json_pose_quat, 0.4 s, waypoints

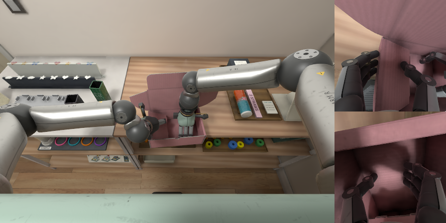R 482 -83 880, -1 0 -100, -100 -2 1, 60, tips 0 -39 145, 23 38 146, 0 38 146, -23 38 146. L 483 65 935, 59 -13 -79, 9 -97 23, 50, tips 0 33 144, 23 -33 146, 0 -35 147, -23 -38 146. Base. Head 0 56. Camera 122 1 1562, 56 0 -83, 0 -100 0
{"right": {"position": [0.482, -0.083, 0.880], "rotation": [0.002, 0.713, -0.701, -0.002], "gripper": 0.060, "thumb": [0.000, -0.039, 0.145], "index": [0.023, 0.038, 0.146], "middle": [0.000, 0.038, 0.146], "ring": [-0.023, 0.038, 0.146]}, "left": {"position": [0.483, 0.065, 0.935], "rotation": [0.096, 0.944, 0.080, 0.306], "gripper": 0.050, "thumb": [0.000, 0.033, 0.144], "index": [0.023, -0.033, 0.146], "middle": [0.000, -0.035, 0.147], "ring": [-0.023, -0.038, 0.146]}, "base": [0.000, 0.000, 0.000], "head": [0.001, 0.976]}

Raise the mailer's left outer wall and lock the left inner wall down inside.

{"right": {"position": [0.482, -0.085, 0.868], "rotation": [0.001, 0.713, -0.701, -0.001], "gripper": 0.063, "thumb": [0.000, -0.042, 0.145], "index": [0.023, 0.039, 0.147], "middle": [0.000, 0.038, 0.148], "ring": [-0.023, 0.038, 0.148]}, "left": {"position": [0.491, 0.071, 0.899], "rotation": [-0.013, 0.968, 0.053, 0.247], "gripper": 0.032, "thumb": [0.000, 0.023, 0.143], "index": [0.023, -0.027, 0.146], "middle": [0.000, -0.026, 0.146], "ring": [-0.023, -0.029, 0.146]}}
